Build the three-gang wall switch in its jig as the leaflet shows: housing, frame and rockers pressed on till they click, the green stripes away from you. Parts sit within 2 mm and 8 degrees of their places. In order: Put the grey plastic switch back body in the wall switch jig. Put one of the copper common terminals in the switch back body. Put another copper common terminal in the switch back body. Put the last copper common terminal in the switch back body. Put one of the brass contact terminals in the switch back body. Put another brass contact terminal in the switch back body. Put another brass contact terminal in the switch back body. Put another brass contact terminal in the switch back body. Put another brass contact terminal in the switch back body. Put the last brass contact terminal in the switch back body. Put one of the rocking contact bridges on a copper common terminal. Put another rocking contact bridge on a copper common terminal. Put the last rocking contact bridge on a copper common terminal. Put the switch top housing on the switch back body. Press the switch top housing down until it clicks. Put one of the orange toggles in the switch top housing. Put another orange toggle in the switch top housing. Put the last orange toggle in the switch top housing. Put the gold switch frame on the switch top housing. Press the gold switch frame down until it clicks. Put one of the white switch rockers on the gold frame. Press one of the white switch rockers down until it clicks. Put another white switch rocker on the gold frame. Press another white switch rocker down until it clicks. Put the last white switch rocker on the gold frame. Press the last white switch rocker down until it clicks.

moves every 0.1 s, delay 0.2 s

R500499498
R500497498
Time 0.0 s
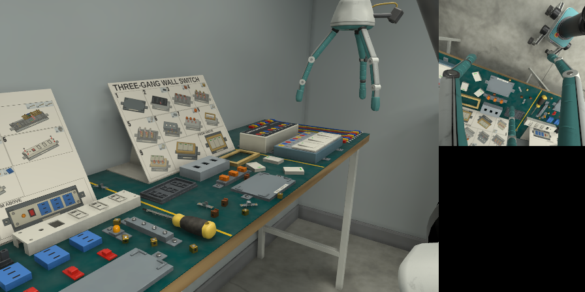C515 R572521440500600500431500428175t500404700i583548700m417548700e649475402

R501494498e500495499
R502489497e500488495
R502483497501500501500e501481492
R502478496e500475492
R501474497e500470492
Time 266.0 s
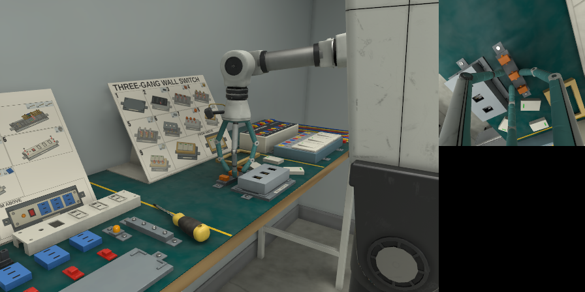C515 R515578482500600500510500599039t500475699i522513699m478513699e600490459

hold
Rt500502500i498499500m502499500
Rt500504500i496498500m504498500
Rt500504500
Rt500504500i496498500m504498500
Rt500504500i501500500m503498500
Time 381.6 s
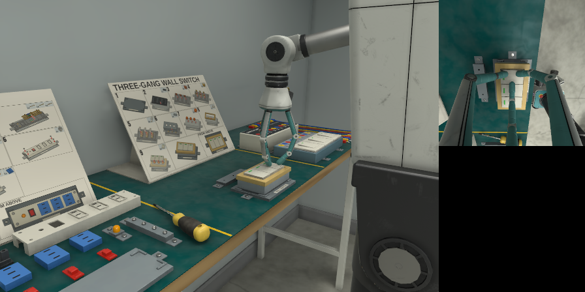C515 R540569477499600500542501409022t500483699i515509699m486509699e623472453

R500516498t500510497i486493496m513492496
R500517498
hold
Rt500504501i498498500m501499500
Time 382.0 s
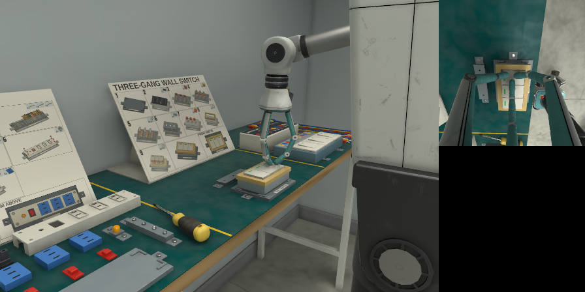C515 R540570478499600502541502409004t500488696i505504695m495503695e623473453

Rt500502501i501500501m499500501
Rt500501502i503501502m497502502
Rt500499502i504502502m495502502
Rt500498503i506503503m494503503
R502516494i507503503m493504503
R502518495t500497503i507504503
Rm493504503
Ri507504503m493504503
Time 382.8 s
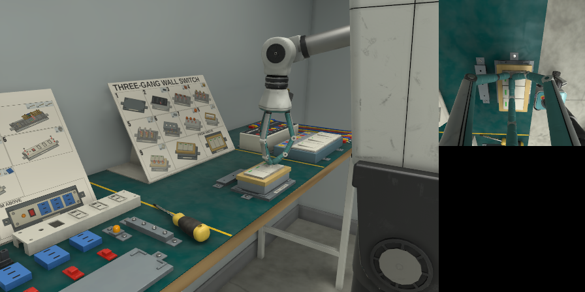C515 R540570478498600502541503409004t500488696i506504696m494503696e623473453

hold
Rt500496503
Rm492504504
Ri508504504
R502512494t500492503i511506504m489506504
R502501494t500480504i522512505m478512505
R503485494t500466503i534519504m466520504
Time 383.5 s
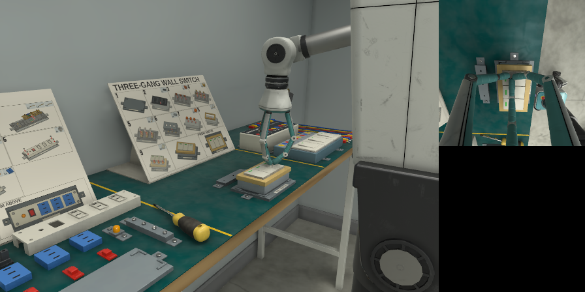C515 R540570478498600502541503409005t500488696i506504696m494504696e623473453

R504465495t500464502i534521503m466521503
R508446493t500476500i526516500m474516500
R514435487t500492500i509506499m490506499
R519438482i502501500m498501500
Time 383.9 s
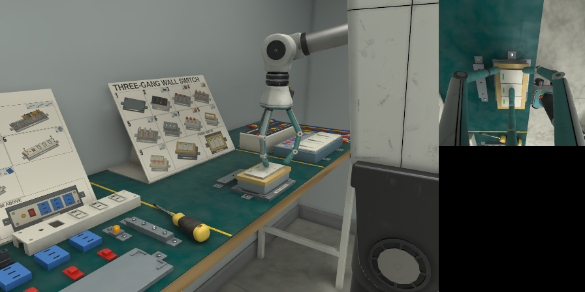C515 R541564477500600500542500409080t500452699i540523700m460523700e625468453

R521446481t500501500
R519457483
R515469487
R509480491
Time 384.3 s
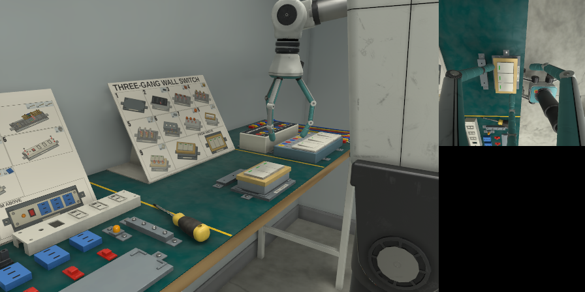C515 R547544472500600501542501409091t500448700i545526700m455526700e632451447

hold
hold
hold
R500499499
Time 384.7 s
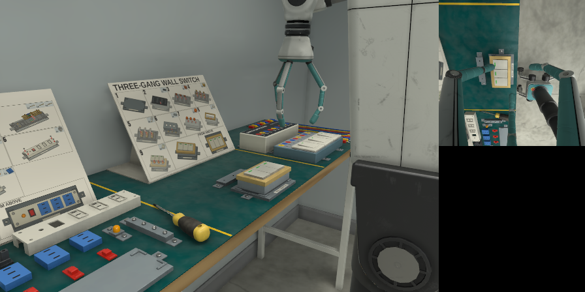C515 R550538469500600500542500409091t500448700i545526700m455526700e634446445

hold
hold
hold
hold
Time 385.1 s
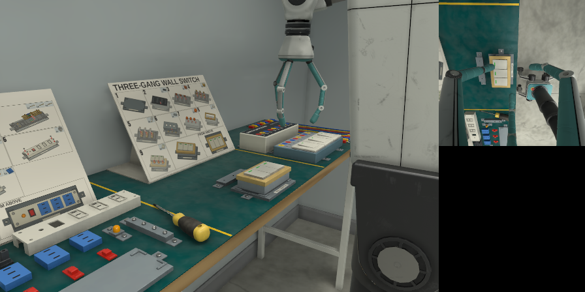C515 R550538469500600500542500409091t500448700i545526700m455526700e634446445

hold
hold
hold
hold
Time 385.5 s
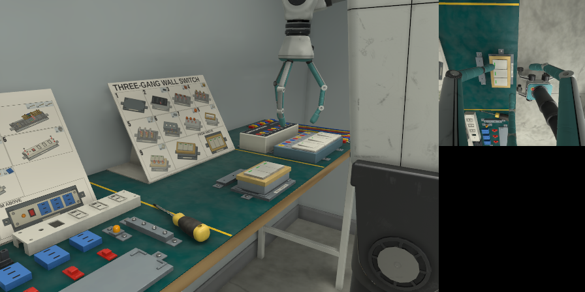C515 R550538469500600500542500409091t500448700i545526700m455526700e634446445

done
